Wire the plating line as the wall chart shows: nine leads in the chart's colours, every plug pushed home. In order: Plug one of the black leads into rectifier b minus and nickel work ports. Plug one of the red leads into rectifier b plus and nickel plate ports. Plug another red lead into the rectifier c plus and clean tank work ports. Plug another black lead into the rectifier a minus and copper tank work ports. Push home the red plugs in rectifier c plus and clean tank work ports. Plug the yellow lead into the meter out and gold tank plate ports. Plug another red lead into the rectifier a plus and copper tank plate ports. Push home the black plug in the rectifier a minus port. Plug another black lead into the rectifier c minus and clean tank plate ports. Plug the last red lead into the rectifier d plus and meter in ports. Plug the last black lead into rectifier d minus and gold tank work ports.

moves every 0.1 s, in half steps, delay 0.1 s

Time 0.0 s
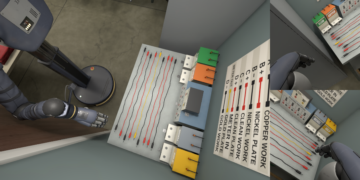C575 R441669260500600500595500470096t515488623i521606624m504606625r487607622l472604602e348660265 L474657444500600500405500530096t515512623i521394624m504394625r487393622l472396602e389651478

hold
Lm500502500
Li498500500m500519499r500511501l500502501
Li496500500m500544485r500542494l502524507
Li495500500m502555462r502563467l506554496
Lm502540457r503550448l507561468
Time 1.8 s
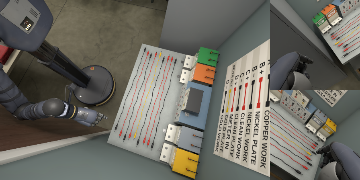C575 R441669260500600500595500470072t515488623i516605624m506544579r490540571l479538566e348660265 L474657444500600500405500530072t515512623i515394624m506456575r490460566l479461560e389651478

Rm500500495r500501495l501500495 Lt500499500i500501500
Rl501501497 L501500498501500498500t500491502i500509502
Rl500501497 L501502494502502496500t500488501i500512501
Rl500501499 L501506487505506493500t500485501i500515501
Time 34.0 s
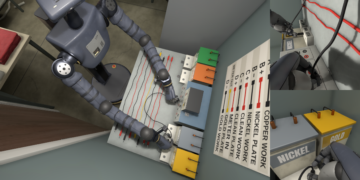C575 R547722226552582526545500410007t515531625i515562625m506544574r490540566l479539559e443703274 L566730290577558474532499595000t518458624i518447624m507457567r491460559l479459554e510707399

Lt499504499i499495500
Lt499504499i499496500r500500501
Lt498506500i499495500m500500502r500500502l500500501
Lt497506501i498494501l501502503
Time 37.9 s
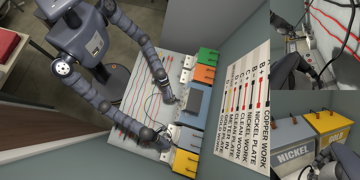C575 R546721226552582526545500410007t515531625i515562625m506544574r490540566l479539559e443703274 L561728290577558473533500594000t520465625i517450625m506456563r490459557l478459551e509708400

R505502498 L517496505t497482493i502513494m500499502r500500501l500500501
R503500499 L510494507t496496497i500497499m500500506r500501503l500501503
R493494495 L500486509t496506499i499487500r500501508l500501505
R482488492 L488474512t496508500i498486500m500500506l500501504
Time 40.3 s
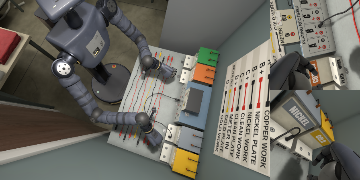C575 R520713223488590458582485445012t515528625i516565625m506544574r490540566l479539559e430701262 L558711340569558544446500584011t515472624i515434625m507457574r491460566l479461560e501718408

R490536498478488521500 L515538561500462500500
R490538498478488521500 L517540562500462500500
R488538497478488521500 L517540562503462499500e480514506
R489538495478488521500 L517540562502462501500
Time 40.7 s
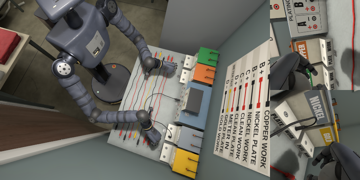C575 R517721222479579442589490455012t515528625i516565625m506544574r490540566l479539559e427702262 L561719354554558561425500566011t515472624i515434625m507457574r491460566l479461560e497721411

R489538495476488520500 L517540562500462500500
R490538498477488518500 L517540562500464500500
R490536498481490518500 L515538557500466500500
R490530498482492516500 L514532548500472500500
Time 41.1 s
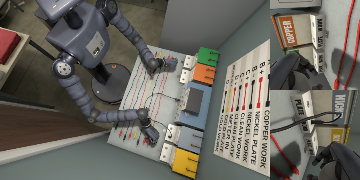C575 R515728221474564428593497464012t515528625i516565625m506544574r490540566l479539559e424704262 L564728368535558573410500543011t515472624i515434625m507457574r491460566l479461560e494722412

R493520497486494511500 L510520533500480500500
R496512498493496506500 L506512522500488500500
R498506499 L502506510500494500500
R497502501499500502500
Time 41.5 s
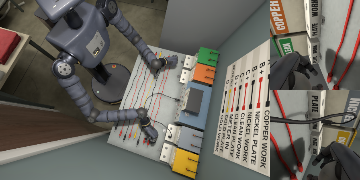C575 R514731220473558423594500467012t515528625i516565625m506544574r490540566l479539559e424705262 L565731373527558577406500533011t515472624i515434625m507457574r491460566l479461560e494723413

hold
hold
R502506496 L501506503
R499516493501498498500 L501516507503500499500
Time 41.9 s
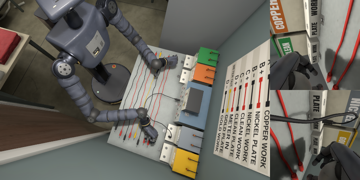C575 R513732220473557423594500467012t515528625i516565625m506544574r490540566l479539559e424705262 L565732373527558577406500533011t515472624i515434625m507457574r491460566l479461560e494723413

R498526490 L504526511
R497530488 L504532511
R497528492e496500498 L503530508
R499522497t500506500i500497500 L500522504t500497500i500503500
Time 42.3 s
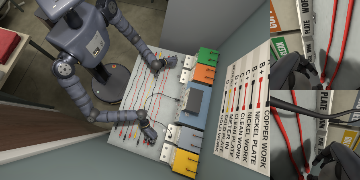C575 R513738218474558423595500468011t515528625i516565625m506544574r490540566l479539559e422705262 L566738375527557578405500533011t515472624i515434625m507457574r491460566l479461560e492724415

R501514498t500507500i500496500 L499514502i500504500
R500510500t500507500i500496500 L500510500t500497500i500504500
Rt500506500i500495500 Lt500497500i500504500
Rt500506500i500495500 Li500504500
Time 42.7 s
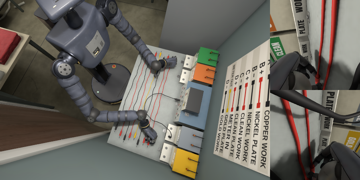C575 R513740218474558423595500468003t515535625i516562626m506544574r490540566l479539559e423706263 L566740376527557578405500533006t515469624i515438625m507457574r491460566l479461560e492724415

R500502500t500502499i500498499 Lt500497500i500505500
Rt502511496i502489496m500500499r500500499 Lt500497501i501506500
Rt503521491i504479491m501500497r500500497l501500498 Li501507500
Rt504528487i506472487 Lt501500500i501505499
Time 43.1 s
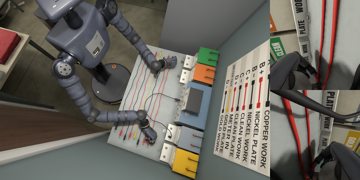C575 R513740218474558423595500468000t515538624i516560625m506544573r490540565l479539559e423706263 L566740375527557577406500533002t515466625i515440627m507457574r491460566l479461560e492724415

Ri505472487m500500497r500500497l501500497 Lt501490496i502513495m500500499r500500498l500500499
Rt503523490i505475489m500500497r500500497 Lt502479491i504523489m500500497r500500497l500500497
Rt503525488i505473487m500500497l501500497 Lt503472488i505528486l501500497
R501496503t503522490i505475489m500500497r500500497 L497498497i504528486m500500497r500500497
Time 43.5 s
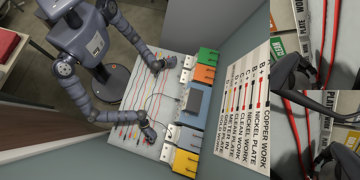C575 R513740218474558423595500468000t515539624i516560625m507544569r490540561l479539555e423706263 L566739376527557578405501532000t513463623i520443626m507457571r491460564l479461557e492724415

R503486503t502514495i503483494m500500497l500500498 L496496494t505475489m500500497r500500497l501499497
R501470507503500497500t501512496i502486495m500500497r500501497l500500498 L494476493500502500500t508475489m500500497
R500456511504502495500t501511497i502487496m500500497l500501498 L490458489500506500500t508482493i503521491m500500497r499500497l500500498
R495450515510504491500t501512496m500500497r500501498 L484450486498514499500t507489497i501513495m500500497r499500497l500500498
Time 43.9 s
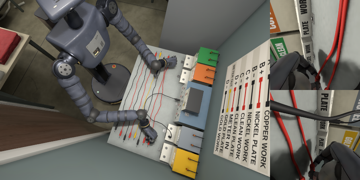C575 R513735219475560424595499468000t515537624i516560625m507544566r490541558l479539553e422705262 L565735374529557577406500535000t513464624i516443626m507456568r491460561l479460554e492724414

R493446516515508487500m500500497 L479450484496522498500m500500497l500500498
R490448518518510484500i502488496m500501498r499501499l500501499 L473452486496530498500m500500497r500499498l500499498
R488450519521512481500 L471452487496534498500i502512496r500499498e502500540
R485450520524512480500 L469452486495534498500t501487496m500499498l500499499
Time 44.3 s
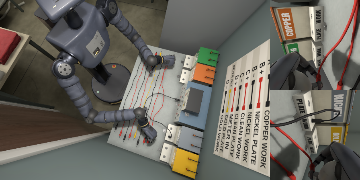C575 R511724223478572434592492461000t515537624i516560625m507545563r490542557l479541551e421704260 L560724370545559568416503554001t517465624i516443626m507456564r490460558l479460552e492724420

R486450518524512480500r500501499l500501499 L469454486495534498500
R486450518523512482500 L469456486496536498500r500499499l500499499
R486452518524512480500 L471454487496536498500
R486452518522512479500 L471454487495536498500
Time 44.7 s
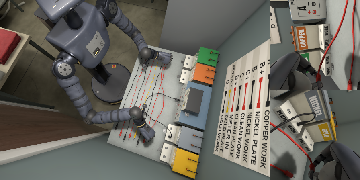C575 R509715227483584448587488452001t515537624i516560625m507545563r490542556l478541551e420704260 L555715367560560553431506572001t517465624i516443626m507455563r490459557l478459551e492724426

R486452518522514479500e500494496 L471454487495534498500t500487496r500498499
R485452520524512480500 L473454488495534498500
R484452517524512480500 L473454488495536498500
R486454518524512480500 L473458488496536498500
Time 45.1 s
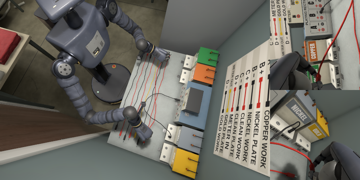C575 R505704232495594467579483441001t515537624i516560625m507545563r490542556l478541551e420703259 L548704363574560530455511589001t516465624i516442626m507455563r490457556l478458551e494721434

R490458518524512480500 L475460482496534498500
R501472512524512480500 L483472469495534498500i502513495
R515488505524512480500 L495486456495532498500
R535510500525514478500 L510508437496530498500t501486495i503515495
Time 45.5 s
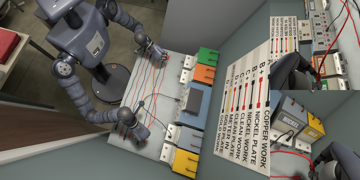C575 R506697236508599485570484431001t515537624i516560625m507545563r490542556l478541551e422704261 L545698356580559509479514597001t516465624i516443626m507455563r490457556l478458551e497718438

R552528496525514478500 L519524421496528498500t501483494i503517494
R559538495525514478500 L524532410496528498500t501486495i503514495
R561540494526514476500t502514495i502486495r500501500 L526536406496528500500t501484494i502517493
R562542492526514476500t503517494i503483494 L526538405494528499500t502481492i503520491
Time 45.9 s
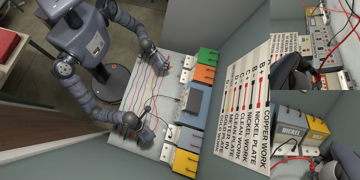C575 R519704236524597503560487421000t515537624i516560625m507545563r490543556l478541551e428708268 L550704336580559491500516599001t516465624i516443626m507455563r490457556l478458551e501717432

R562542492526514476500t503520492i504481492 L528538405495528498500t502478491i503522490
R561542494526514476500t503522491i504478491 L528538405496528498500t503475490i505524489
R561542494526512476500t503525489i504476489 L527538407496526498500t503473488i503527487
R557540494523512477500t504527488i503473487 L526534415495524498500t505474488
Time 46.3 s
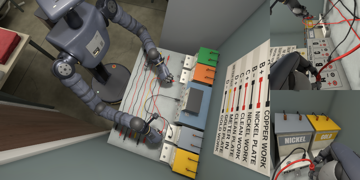C575 R533714235541589518550495414000t514538624i516559625m507545563r490543556l478541551e435710274 L556712315578557473519519596000t513464624i516443626m507455563r490457556l478458551e506714423

R548532495520512480500 L522530429496522498500t506473488
R532522497513508486500i505474488 L515520450498516499500
R520512500508504492500 L509512469498510499500
R508504501t504520492i503481492 L503506484t506477490i504524489
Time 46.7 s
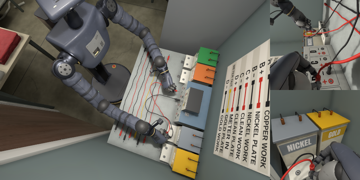C575 R541719234551582525545500410000t514538624i516559625m507545563r490543556l478541551e438710278 L559717303574556463531521593000t514464624i516443626m507455563r490457556l478458551e510710417

R502500501501502498500t503512496i501488496 Lt505485495i502516494m500499499
Lt504488496i501512495
hold
Li502513496
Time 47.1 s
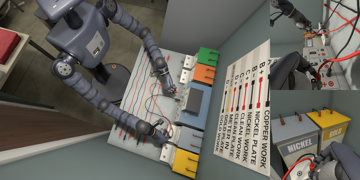C575 R542719234552582525544500410000t515537624i516560625m507545563r490543556l478541551e438710278 L559717302574556463531521593001t516464624i516442626m507454562r490457556l478458551e510710417

Lt502488496
R504500502e498498495 L500506500500502500500
R511502505e500494491 L503514497
R523504512499498497500e504490491 L505526493500504500500
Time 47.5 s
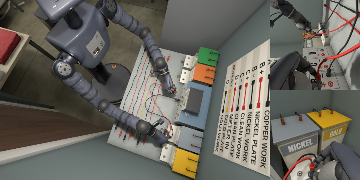C575 R543719235552582525544500410000t515537624i516560625m507545563r490543556l478541551e438709277 L560718302574556462532521592001t517464624i516442626m507454562r490457556l478458551e511710417

R535508520e512490499 L507536490498506499500
R535514520e513488499 L511540490499506497500
R531514518t501513496e511488496 L513536490501506498500
R521512511e504492495 L510522491500504500500
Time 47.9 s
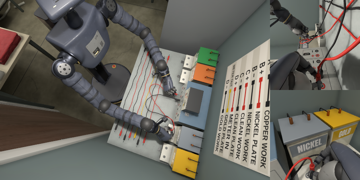C575 R550722239553581525545499411000t515537624i516560625m507545563r490543556l478541551e441707276 L562726300573555458536521591001t517464624i516442626m507454562r490457556l478458551e512709416

R508512506 L509510495
L505502498t500488496i502514495
hold
R502500501
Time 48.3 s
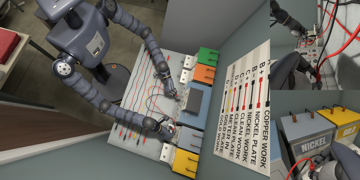C575 R551723239553581525545499410000t515537625i516560625m507545563r490543556l478541551e441707276 L563728299572555458537521591001t516465624i516442626m507454562r490457556l478458551e513708416

hold
hold
hold
R499500502501500498500 L500500500500502500500
R499504502 L503500499500504500500
